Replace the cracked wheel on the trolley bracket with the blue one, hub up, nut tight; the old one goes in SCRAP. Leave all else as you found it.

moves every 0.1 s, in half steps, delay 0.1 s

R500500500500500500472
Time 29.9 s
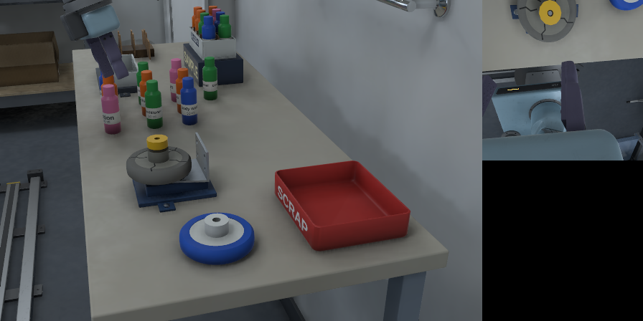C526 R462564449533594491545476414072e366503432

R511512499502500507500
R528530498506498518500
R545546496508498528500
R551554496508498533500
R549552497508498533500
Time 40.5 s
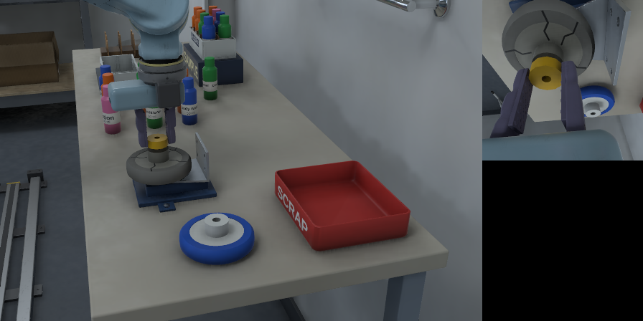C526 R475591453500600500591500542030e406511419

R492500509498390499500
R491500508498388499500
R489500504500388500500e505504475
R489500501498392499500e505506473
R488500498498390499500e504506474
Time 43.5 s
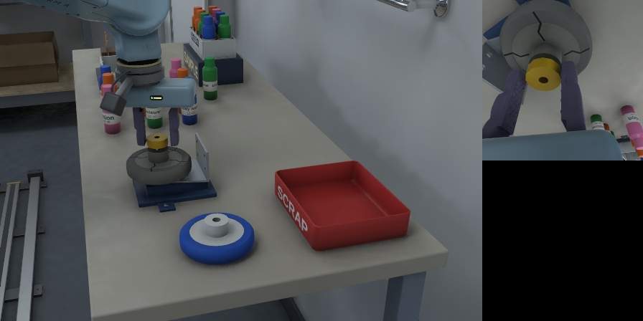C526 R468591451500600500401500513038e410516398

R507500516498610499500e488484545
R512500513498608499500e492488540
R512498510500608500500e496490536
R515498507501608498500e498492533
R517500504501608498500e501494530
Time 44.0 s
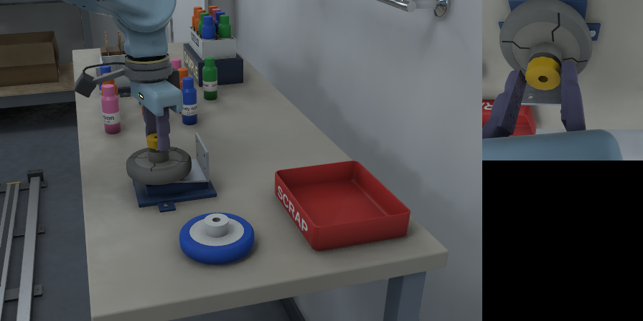C526 R470591455500600500460500592038e408512409

R517500501500610500500e502498525
R517500499500608500500
R515500495500610500500
R515500492500608500500
R513500488500610500500
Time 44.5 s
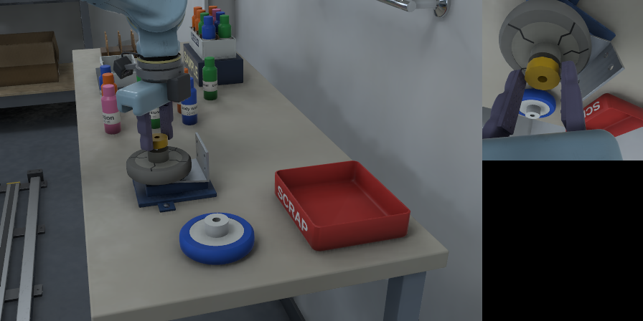C526 R475591455500600500559500581038e408511417

R510500485501610498500e497498510
R506500484501606498500e495496506
R503500481500610500500e492496509
R500500484502608501500
R496500483500610500500
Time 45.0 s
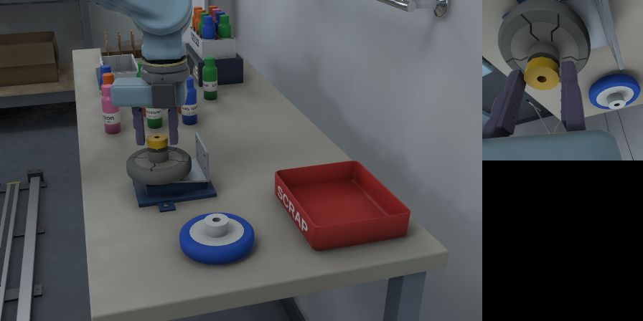C526 R477591451500600500600500490038e407510420

R492500485500608500500
R490498487501606498500
R491500489501588498500
R491500498500546500500
R495500503500512500462
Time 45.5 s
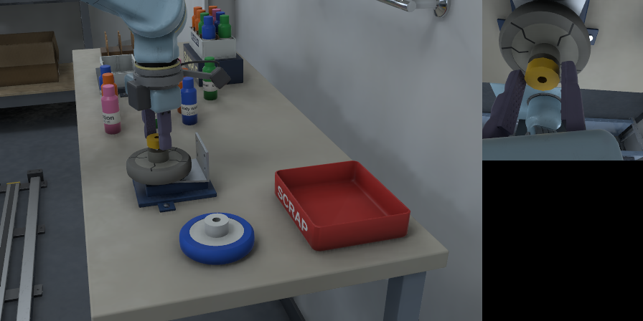C526 R474591447500600500553500415038e402509424

hold
hold
hold
hold
hold
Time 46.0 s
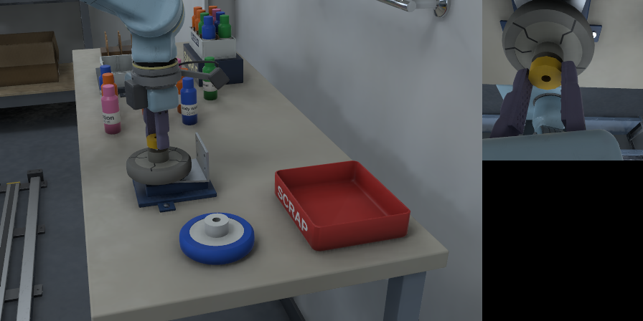C526 R474591448500600500552500414030e402508425

hold
hold
R506500502500456500500
R509500508500412500500e516506485
R509500511500394500500
R508500512500390500500
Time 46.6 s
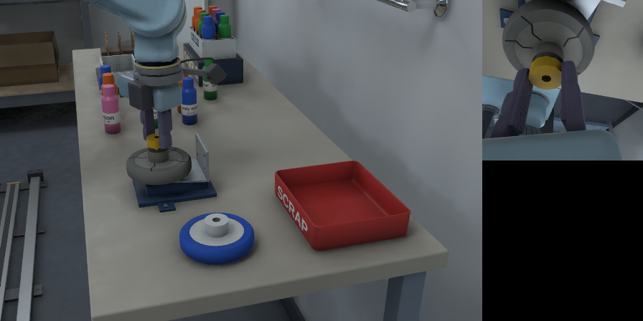C526 R475591449500600500576500435030e403509423

R505500512498390499500
R502500513498390499500
R500500513499390502500e513506482
R497500513498390499500e510506479
R494500510498392499500e507504482
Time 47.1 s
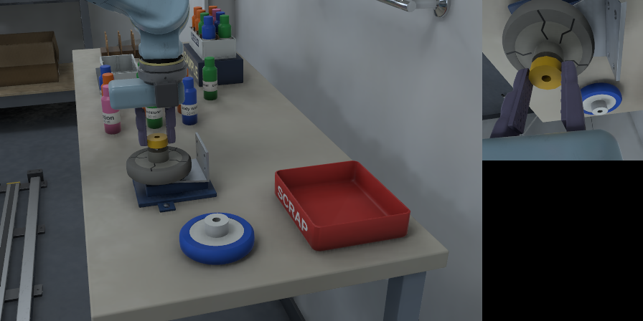C526 R475591452500600500594500533030e406510420

R492500509500388500500e506502484
R489500507500390500500e501502483
R489500504498390499500e501504480
R489500501498392499500e501504477
R488500498498390499500e502504476
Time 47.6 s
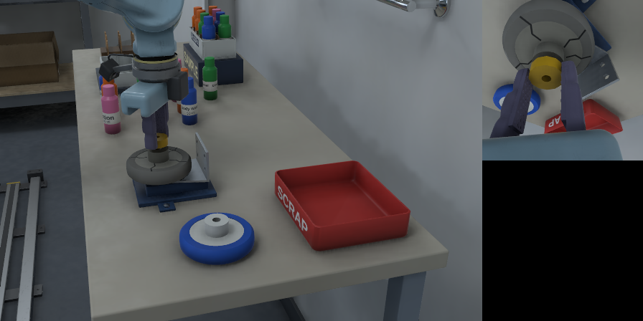C526 R473591455500600500520500598030e407511415

R488500495498390499500e502504473
R490502494498390499500e505506470
R492502491498392499500e504510467
R493502489498390499500e508512462
R495502488498390499500e511516459
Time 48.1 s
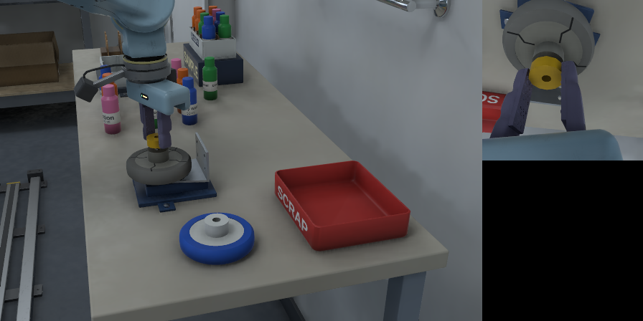C526 R469591453500600500426499567030e408513406

R499502486500388500500e516518456
R502502486500390500500e519522456
R503502487500392500500e521524457
R508502488500394500500e525528458
R509502489500396500500e527530462
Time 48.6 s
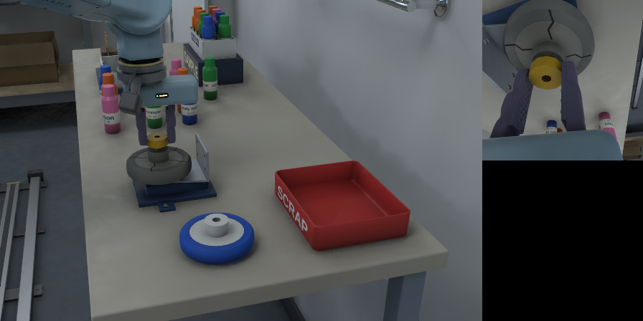C526 R468590450500600500404500470030e412518395

R511502491500400500500e526528467
R511502493500418500500e521524476
R505502497500460500500e512512489
hold
hold
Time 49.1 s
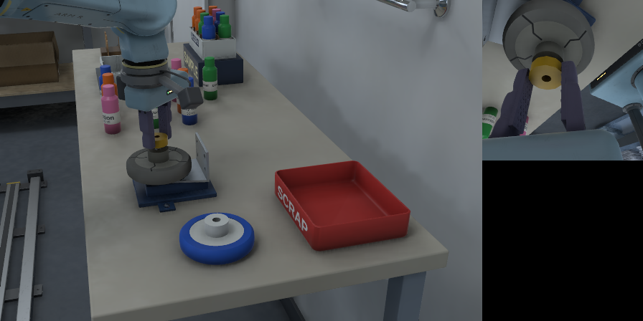C526 R470590448500600500452500412030e418524387

hold
R500502497500500500510
R497502495500508500508
R493502499500544500500
R487502502500580500500
R486502507500598500500e474474530
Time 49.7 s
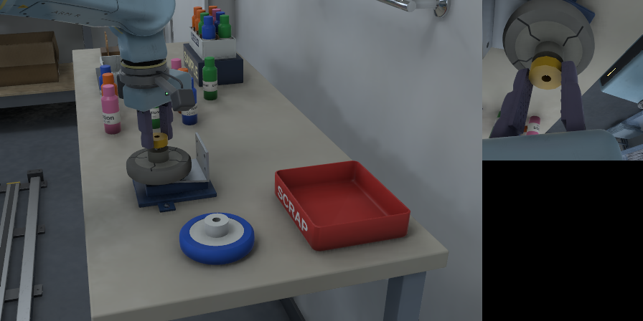C526 R469590448500600500434501425030e416523388

R488500511500604500500e476474535
R494498516500606500500e477472543
R499500517500610500500e480474548
R501500517500608500500e483478548
R504500517500610500500e485480548
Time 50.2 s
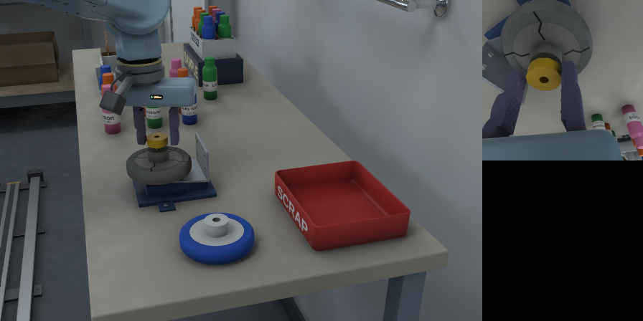C526 R468591452500600500401500515038e410516398

R507498516498608499500e489484543
R511500515498608499500e495488540
R512500510500608500500e496492536
R515500507501610498500e500494531
R517498504501608498500
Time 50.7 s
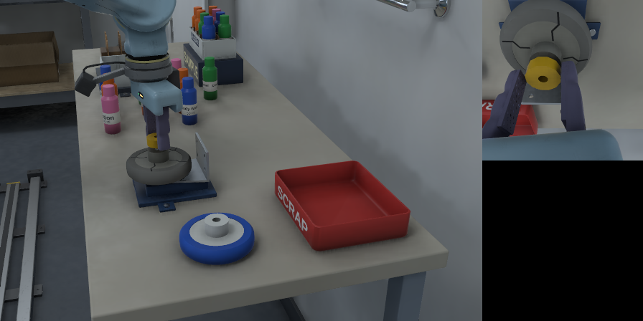C526 R470591455500600500461500592038e407512410

R517500501500610500500
R517500499500610500500
R515500495500610500500
R516500490500610500500e502500513
R513500488500610500500e501500508
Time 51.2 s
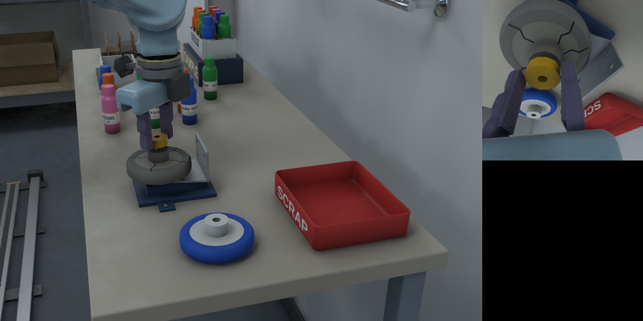C526 R475591455500600500560500580038e407511418

R510500485501610498500e497498510
R506500484501608498500
R503500481500610500500
R499500483502610501500
R496500483502608501500
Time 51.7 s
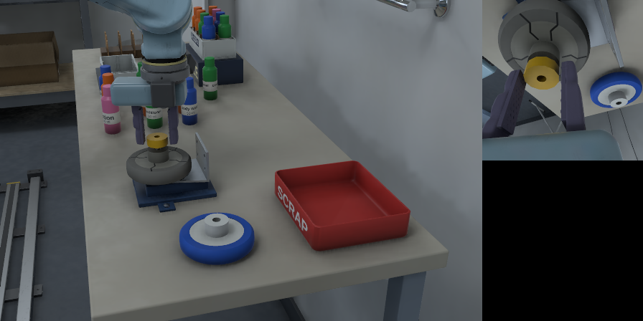C526 R477591451500600500599500489038e406510421

R493500484500608500500
R489500488500606500500
R490500494501584498500
R493498499501540498500
R495500503500512500462
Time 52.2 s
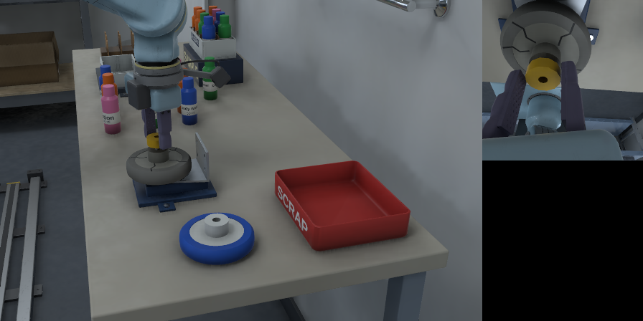C526 R474591447500600500554500416038e402509425

hold
hold
R500500500
hold
hold
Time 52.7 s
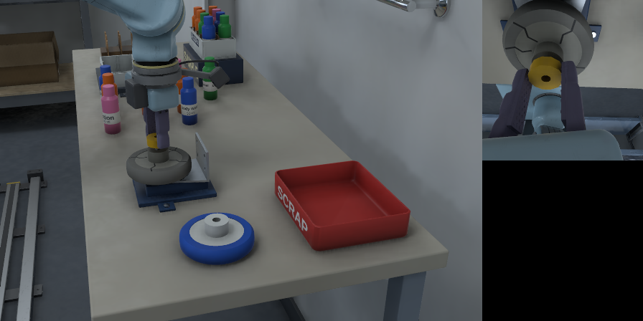C526 R474591448500600500552500415031e402508425

hold
hold
R505500504500456500500e508504488
R509500508500410500500
R508500509500396500500
R507500511498390499500
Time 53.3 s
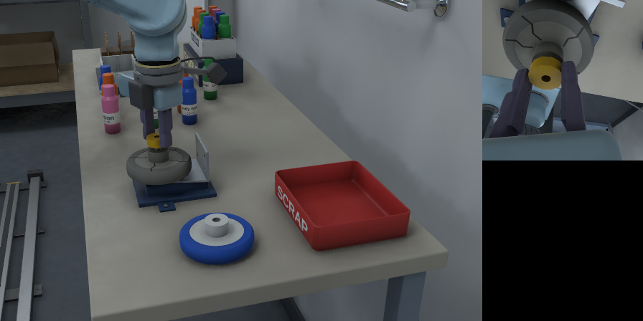C526 R475591449500600500577500436031e403509423

R502500513498390499500e514506486
R500500513498390499500e513506482
R498500512498390499500
R495500512498392499500
R494500510498390499500
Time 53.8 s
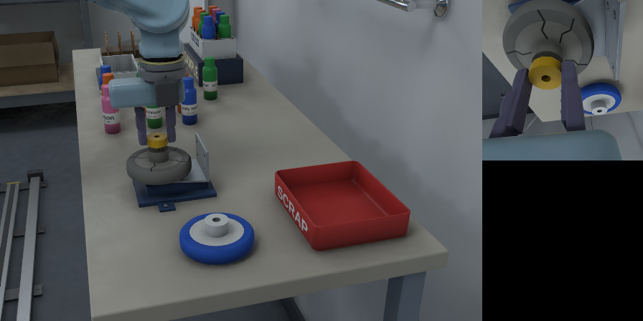C526 R475591452500600500594500534031e406510419

R491500508498390499500e504502483
R490500505498390499500
R489500504500390500500
R489500501500390500500
R488502498498390499500e501504474
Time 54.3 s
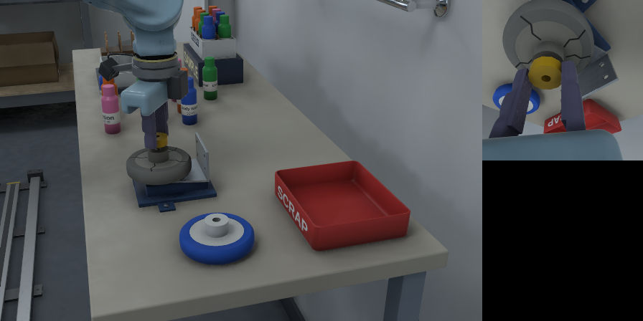C526 R472590455500600500519500598031e407511415

R488502495498388499500e503506469
R491502492500392500500e503508469
R492502491500390500500e506510465
R495502488500390500500e508512462
R498502487500390500500e512514458
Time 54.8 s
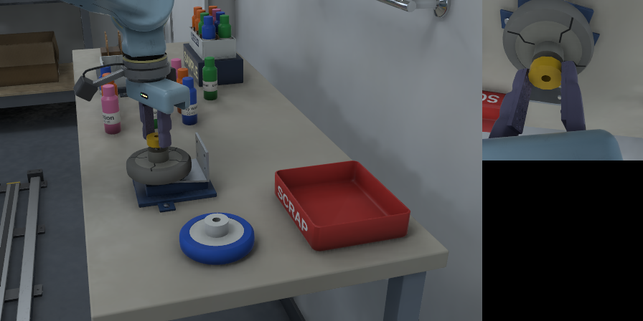C526 R469590453500600500425500566031e407513407

R500502487500392500500e518518455
R502502486500392500500e520522454
R506502487500392500500e523526454
R508502488500394500500e526528457
R509502489500398500500e527528462
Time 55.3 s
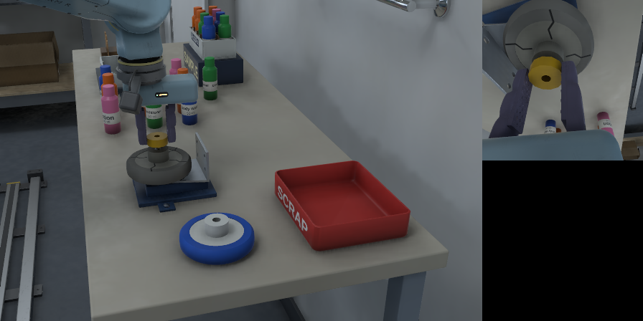C526 R468590450500600500405500469031e412518395

R511502491500396500500e528530466
R510502495500420500500
R505502497500460500500
R503502500
hold
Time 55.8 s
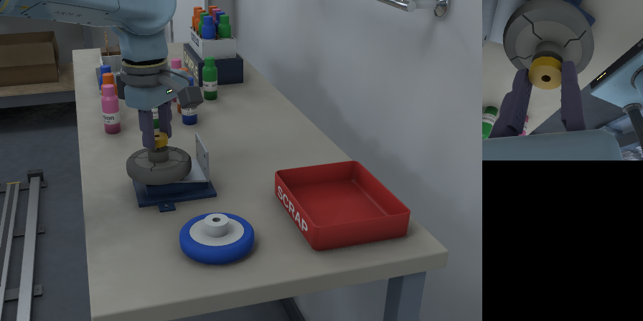C526 R470590448500600500452500412031e417524388

hold
R500502497500500500510
R497502495500506500507
R492500501500544500500
R488500508500582500500
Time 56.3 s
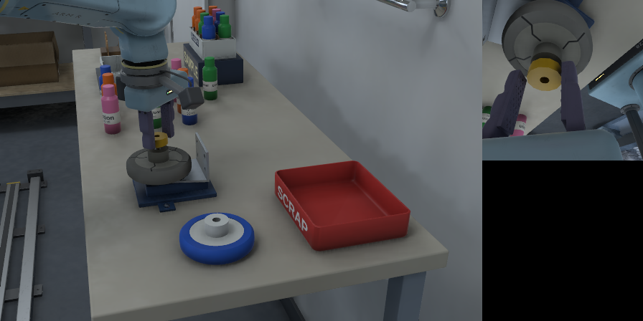C526 R470590447500600500451500413040e416524387

R488500514500600500500e477474533
R491500513500602500500e479476537
R494500516500604500500e479474543
R499500517500604500500e480474546
R501500517500606500500e483478548
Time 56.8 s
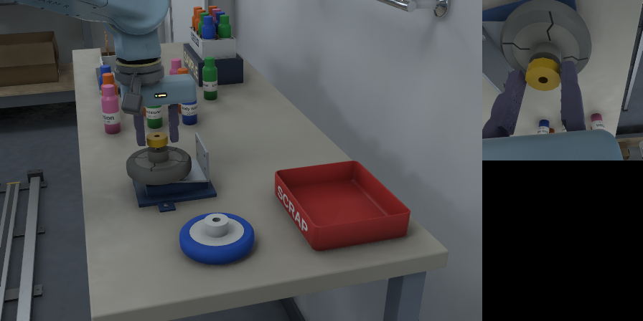C526 R467590450500600500401500483038e410517397

R504498517498606499500e485482545
R508498515498608499500e489486543
R510500513500608500500e493490539
R512500510501606498500e497492534
R516500509501606498500e501494530
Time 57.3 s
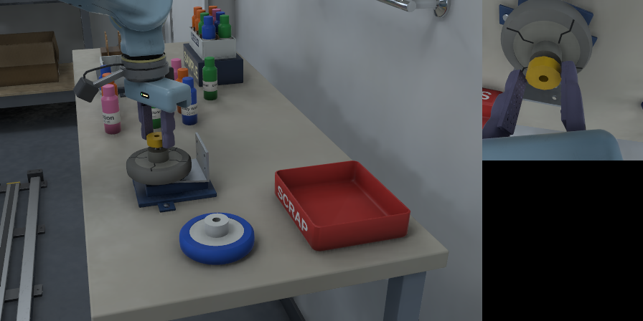C526 R469590454500600500434500575038e407512409

R516500506500606500500e504496527
R517500501500604500500e503498524
R517498499500606500500e503500521
R515500495500606500500e503500518
R513500490500606500500e500498516
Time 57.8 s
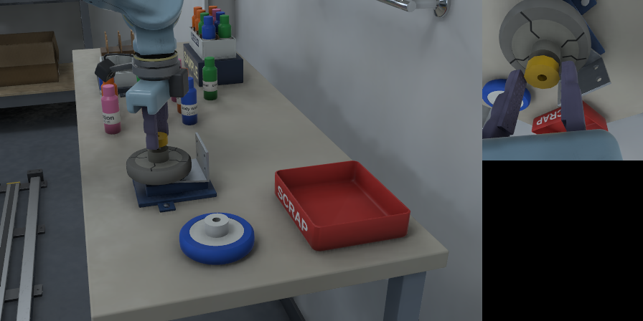C526 R473590455500600500529500596038e407511416

R512500489500606500500
R510500488500604500500
R507500485501608498500
R504500483501606498500
R501500483500604500500
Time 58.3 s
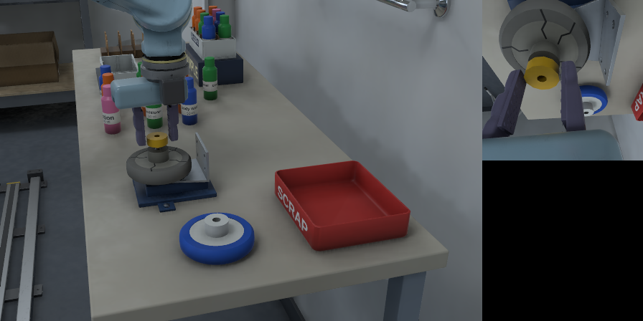C526 R476590452500600500596500527038e407510421

R498500490500570500500
R493500496500528500462
hold
hold
hold
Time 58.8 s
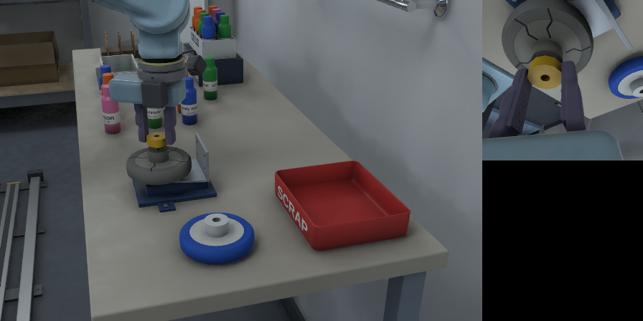C526 R476590450500600500597500474031e404509423

hold
hold
hold
hold
R502500507500454500500e506504487
R502500513500408500500
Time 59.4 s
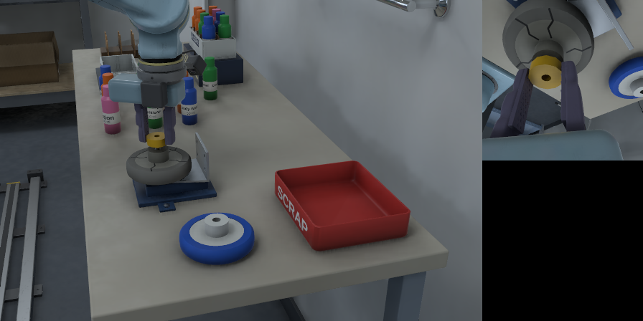C526 R475590450500600500597500475030e404509423

R500500513500392500500
R497500513500390500500
R494500513500390500500e507504482
R491500511500392500500e507504480
R491500508500392500500e503502481
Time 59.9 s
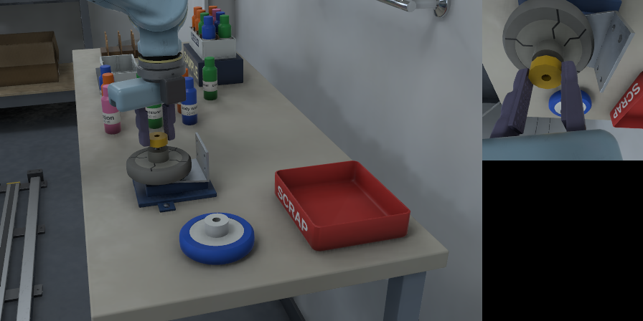C526 R475590453500600500577500564030e406510419

R488500505500394500500e501502483
R487500502500392500500e501502480
R487500500500392500500e500502479
R487500497498392499500e499504476
R488500495498394499500e502506473
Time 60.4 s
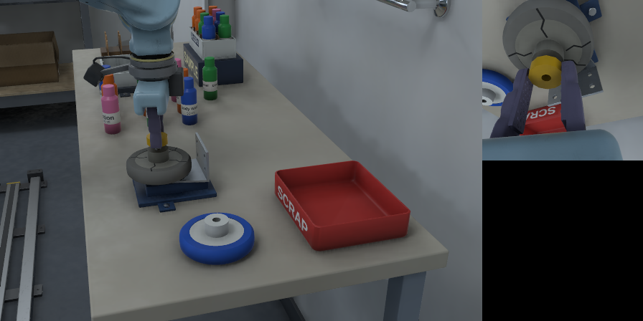C526 R471590455500600501485499599030e407511413

R489502491499394502500e505508470
R491502489497394500500e507508467
R495502488498394499500e508512462
R496502486500392500500e514516459
R499502486500392500500e515518458
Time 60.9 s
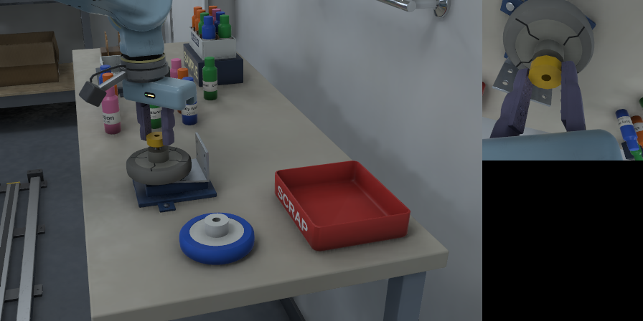C526 R468590453500600500408500539030e408513404

R502500486500394500500e519522456
R504500485500394500500e523526457
R508500488500394500500e526528460
R509498489500398500500e525528464
R512498492500398500500e526528470
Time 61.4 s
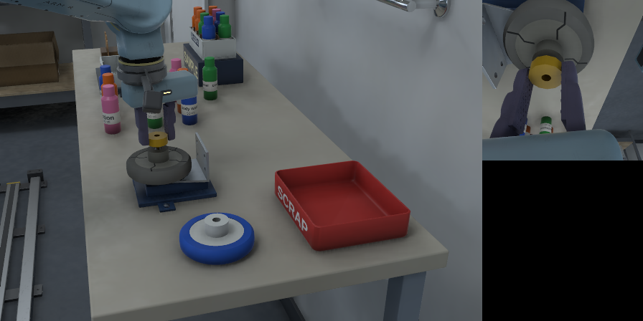C526 R469590449500600500418500443030e413520393

R514498493500400500500e526526475
R511498496500428500500e520518483
R504500498500470500500
R503500500
hold
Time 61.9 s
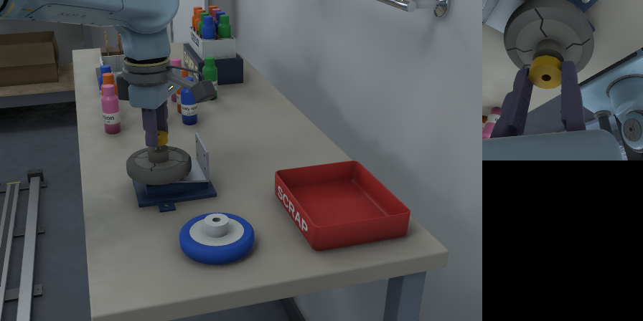C526 R471590447500600500475500403030e418525387

hold
R500490500498504499500
R500474500498512499500
R497468495500540500500
R490472487500574500500
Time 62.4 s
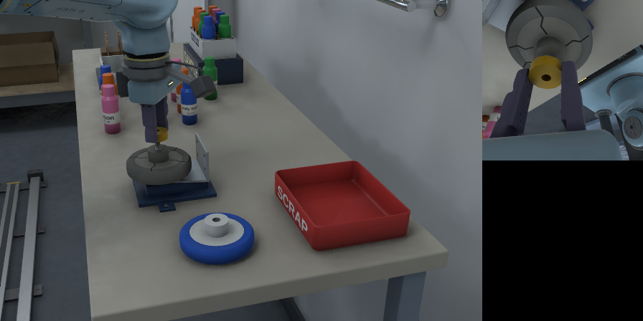C526 R471587447500600500472500404030e417524388

R487482478500596500500e454472514
R488494471500600500500
R492500467500600500500
R492500469500600500500
R495502469500602500500e460474526
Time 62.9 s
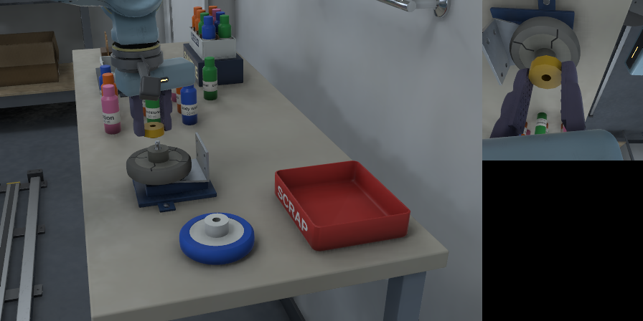C526 R468583441500600500410500457030e405516392

R497502469498602499500e464478530
R499502470498600499500e469480534
R502502470500602500500e473482535
R506506468500602500500e481486531
R507510467500602500500e489490525
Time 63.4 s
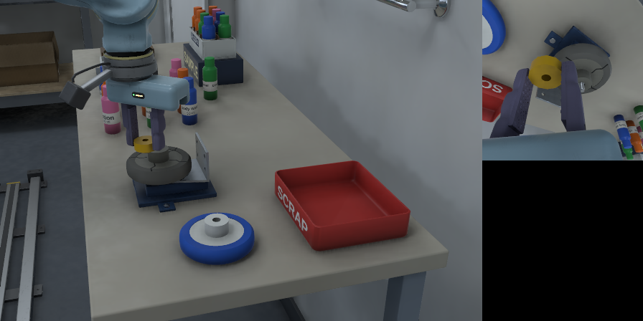C526 R468583433500600500413500550030e396510401

R509524468500596500500e500496516
R510544469498592499500e513502506
R508564478498574499500
R505574491500546500500
R504578498500528500500
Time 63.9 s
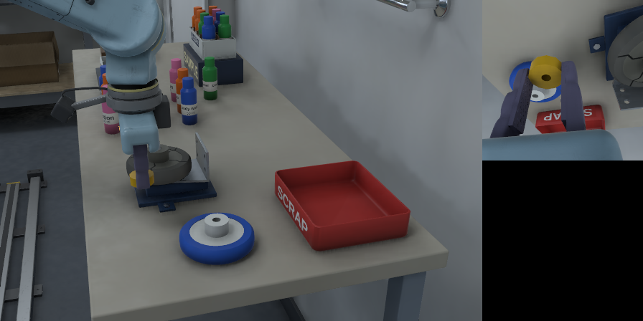C526 R470593424500600500482500598030e398510404

R503572500500518500500
R500554500500512500500
R500530500
R500514500
hold
